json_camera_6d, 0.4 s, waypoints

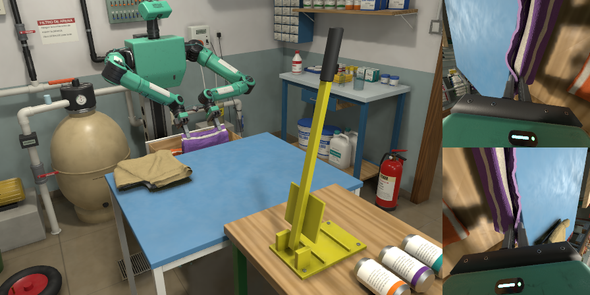R -179 -58 1896, 34 91 -23, 32 -34 -88, 8. L -13 -101 1975, 36 90 -22, -32 35 88, 9. Base. Camera 1586, -5 -91 -41
{"right": {"position": [-0.179, -0.058, 1.896], "rotation": [0.884, -0.230, 0.407, 0.318, -0.341, -0.885], "gripper": 0.008}, "left": {"position": [-0.013, -0.101, 1.975], "rotation": [-0.874, 0.249, -0.417, -0.322, 0.346, 0.881], "gripper": 0.009}, "base": [0.000, 0.000, 0.000]}

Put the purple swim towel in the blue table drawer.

{"right": {"position": [-0.165, -0.008, 1.892], "rotation": [0.880, -0.231, 0.414, 0.312, -0.375, -0.873], "gripper": 0.006}, "left": {"position": [0.002, -0.052, 1.972], "rotation": [-0.874, 0.254, -0.415, -0.304, 0.382, 0.873], "gripper": 0.007}, "base": [0.000, 0.000, 0.000]}
